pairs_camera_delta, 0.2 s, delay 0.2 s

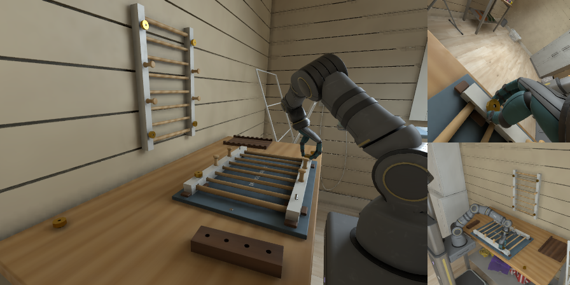R 374 51 830, -12 94 31, 87 25 -42, 18, tips 13 23 104, 20 55 105, 6 53 105. Base. Camera 309, 0 -97 -24

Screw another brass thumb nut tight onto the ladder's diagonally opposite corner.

position x=+0 y=-1 z=+1 rotation rx=-1.1 ry=+50.2 rz=+12.9 grip=-15 thumb thumb_x=+3 thumb_y=+18 thumb_z=-6 index index_x=-1 index_y=-9 index_z=-2 middle middle_x=-1 middle_y=-8 middle_z=-4 | base forward=+0 left=+0 turn_left=+0.0
